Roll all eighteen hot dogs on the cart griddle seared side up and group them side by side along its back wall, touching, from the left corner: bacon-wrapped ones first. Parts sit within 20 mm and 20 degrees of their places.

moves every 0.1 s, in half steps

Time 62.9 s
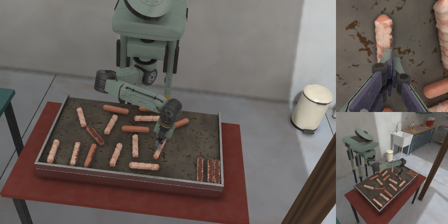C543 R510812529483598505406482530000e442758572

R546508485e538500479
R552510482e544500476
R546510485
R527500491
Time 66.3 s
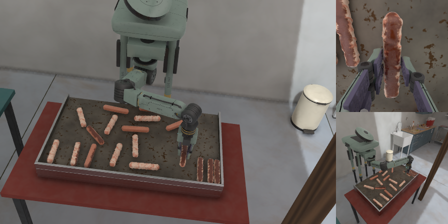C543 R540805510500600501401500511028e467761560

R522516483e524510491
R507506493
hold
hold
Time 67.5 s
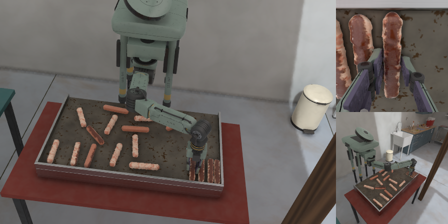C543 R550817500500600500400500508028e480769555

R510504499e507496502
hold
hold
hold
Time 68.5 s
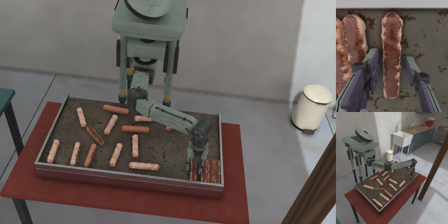C543 R551816500500600500400500508040e480769556

R496442501499500499460
R487426506499498499500
R471430513e482462513
R448448520501496501500e454466518
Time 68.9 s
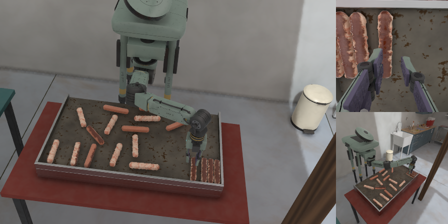C543 R547802502501600500400501507024e479763558

R428466528501494501500e428476519
R408480536500494500500e401484525
R396486541500494500500e391490532
R389492545e389494539
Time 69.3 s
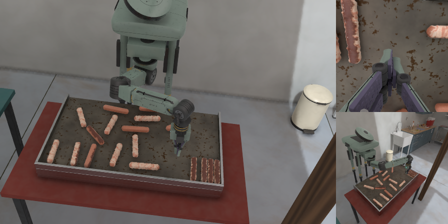C543 R527798509500600499400500502000e460759563

R392496545503494500500e397498545
R390498543503494500500e400502551
R390500543503494500500e404504555
R389502545501496501500e408508560
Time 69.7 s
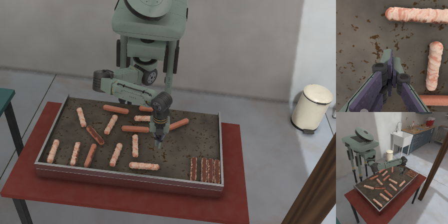C543 R505798518501600499400500499000e439759573

R390506543501494501500e414512563
R398506539503494500500e422518560
R412508534503494500500e437514555
R437512525
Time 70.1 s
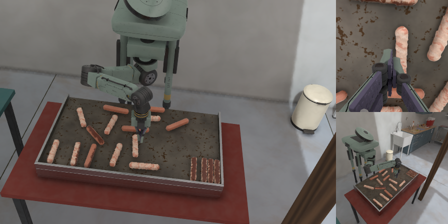C543 R485799526500600500400500495000e423761586

R458514517501496501500
R480508508
hold
R500500500
hold
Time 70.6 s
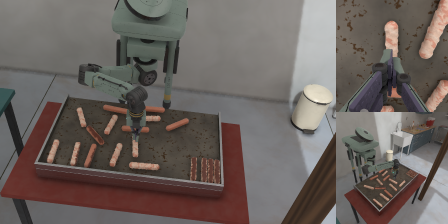C543 R482800528500600500400500493000e419763589

R499504501
R496514504500500506500
R493526507499500514500
R492534510498500518500
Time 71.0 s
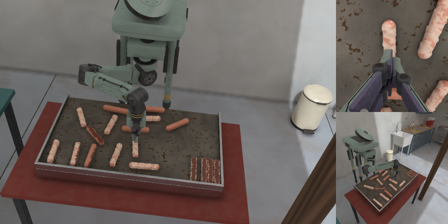C543 R481803528496600500400496493000e419763589

R494536511498500518500
R492530510499500514500
R493526507501498513500
R496524504500500508500
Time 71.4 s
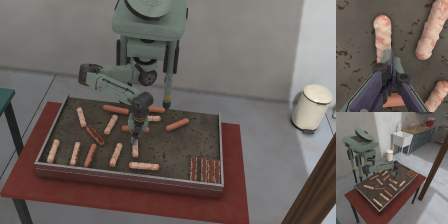C543 R479810530485599499401484493000e420763588

R500522503e500500500
R504512502500500500500e500498500
R511506501
R530506503
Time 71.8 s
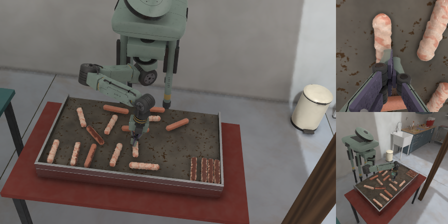C543 R480812531483598499402483493000e421762588

R547508503
R552510504
R548510502
R528500501
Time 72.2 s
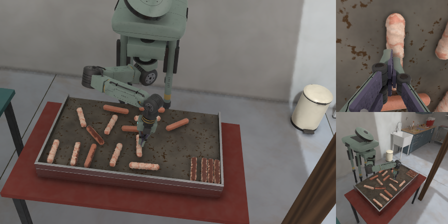C543 R490812531482598499402482493000e426762583

R507486499e506490500
R479486498e489492515
R459496497e476500524
R465508497
